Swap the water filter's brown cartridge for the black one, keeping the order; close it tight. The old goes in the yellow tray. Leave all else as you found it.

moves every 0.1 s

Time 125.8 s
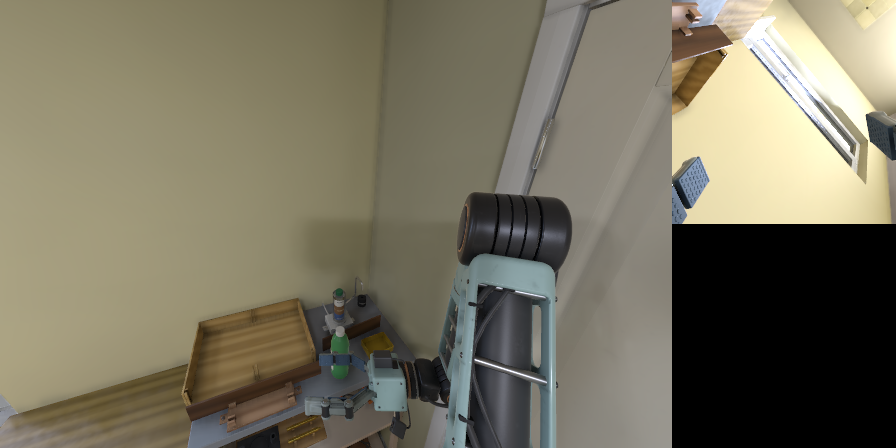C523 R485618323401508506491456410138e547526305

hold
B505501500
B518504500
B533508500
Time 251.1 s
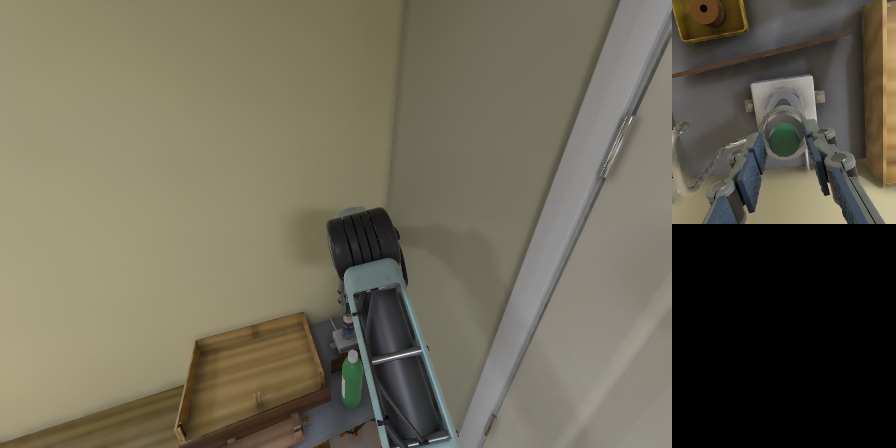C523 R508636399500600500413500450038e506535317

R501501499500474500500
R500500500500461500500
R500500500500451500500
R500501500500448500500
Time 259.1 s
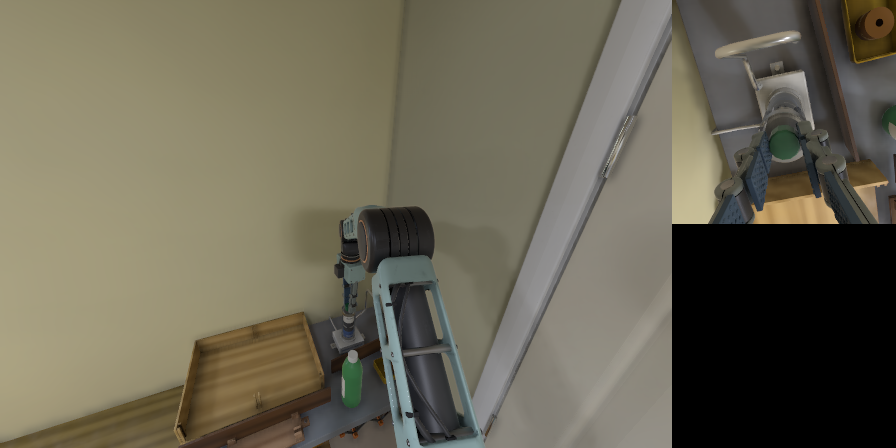C523 R508637399500600500531500405028e517534318

R500498498500553500500
R499498498500554500500
R499498499500554501500
R499498499500554501500
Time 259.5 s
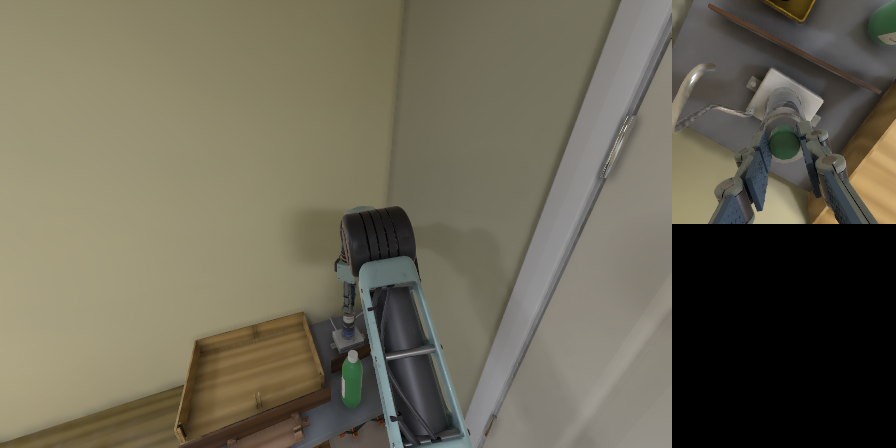C523 R508637399500600500453500412028e511535318

R500498499500552500500
R500498500500544500500
R500498500500532500510
R500498500500517500500
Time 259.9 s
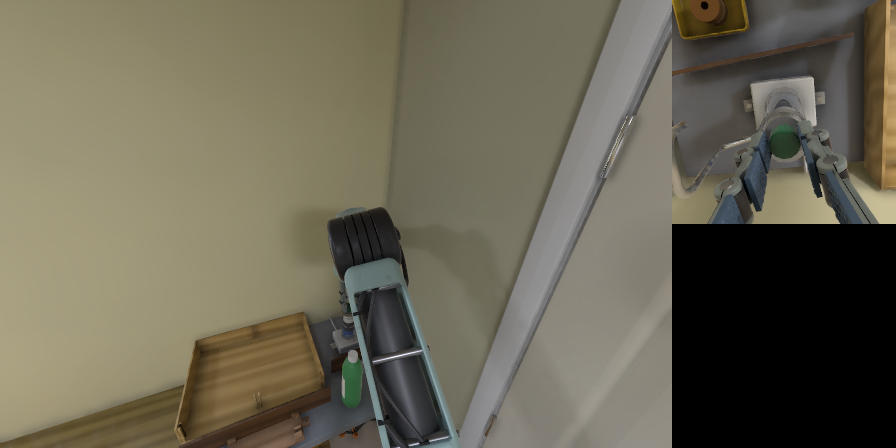C523 R508637399500600500412500453033e507535317

R500499500500502499500
R500501500500487499500
R500501500500474500500
R501500500500461500500
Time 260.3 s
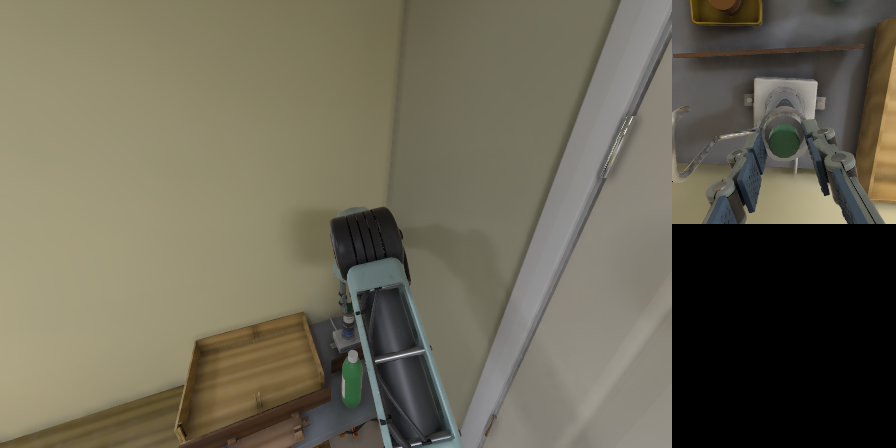C523 R508637399500600500427500432038e507535317

R501500500500451500500
R500500499499447500500
R500500499499447500500
R500500500500447500500e516499501
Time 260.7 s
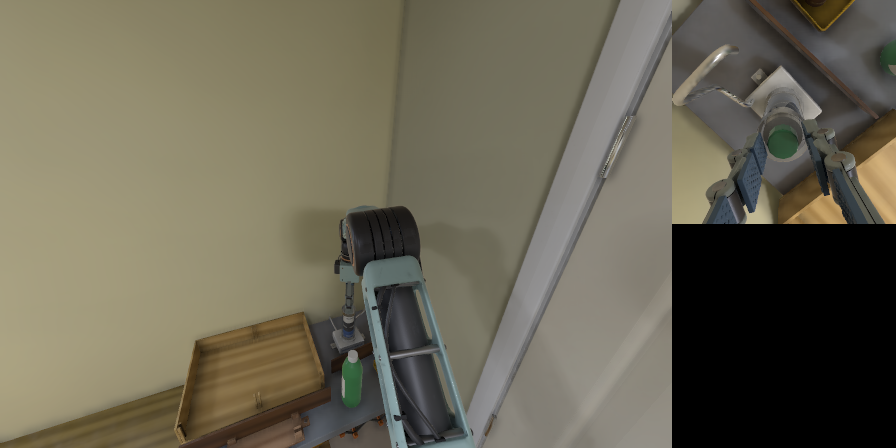C523 R508637399500600500498500400038e513534318

R500500500500447500500
R500500500500447500500
R499500500500447500500
R500500500500447500500
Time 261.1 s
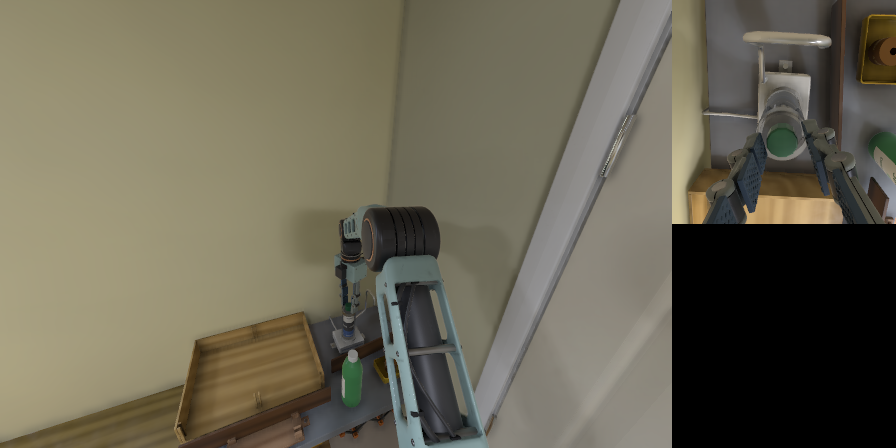C523 R508636399500600500563500423038e519534318

R500500500500450500500
R500500500499461500500
R500501500499475500500
R500501500500482500500
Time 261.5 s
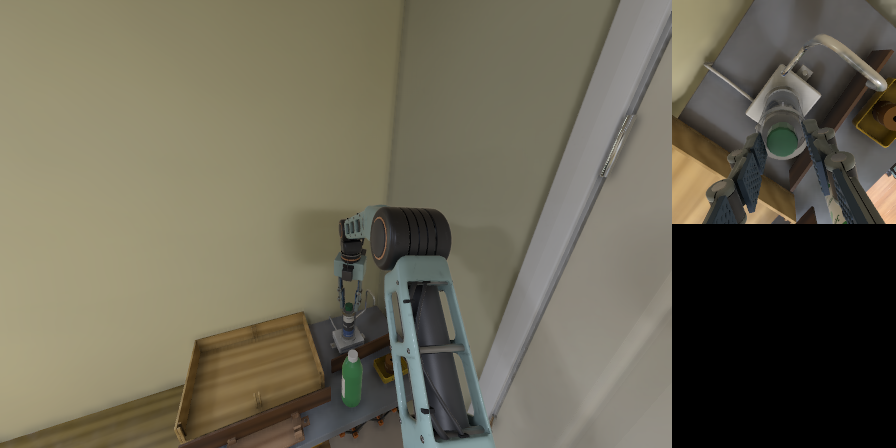C523 R508636399500600500597500474038e523534319

R500500500500483500500
R500499500500483500500
R500500500500483500500
R500501500500482500500
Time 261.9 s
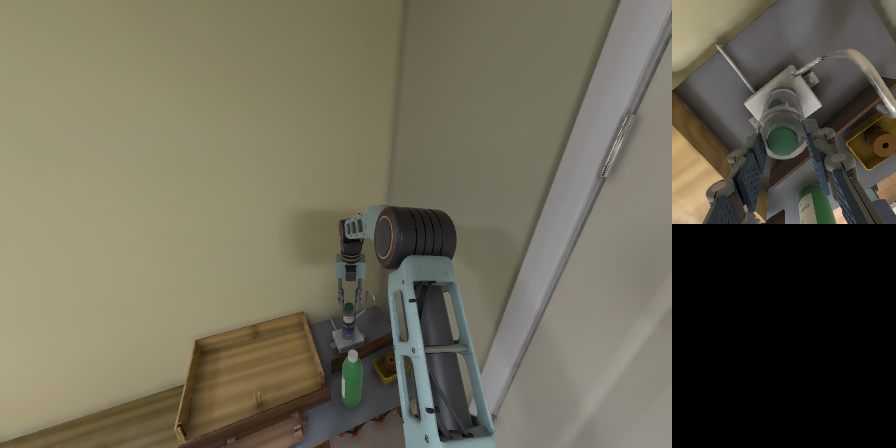C523 R508636399500600500600500501038e525534319

R500501500500482500500
R500500500500483500500
R500500499500483500500
R500500499500483500500
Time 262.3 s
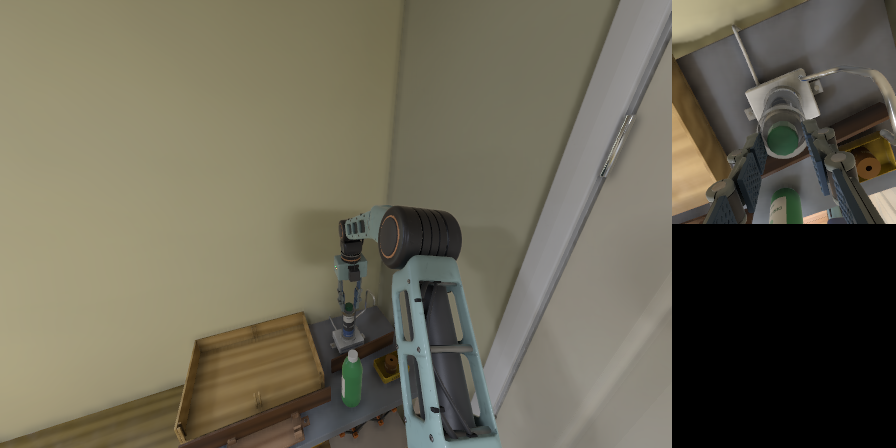C523 R508636399500600500596500527038e526534319

R500500500500480500500
R500500500500467500500
R501500500500454500500e515503503
R500500500500449500500
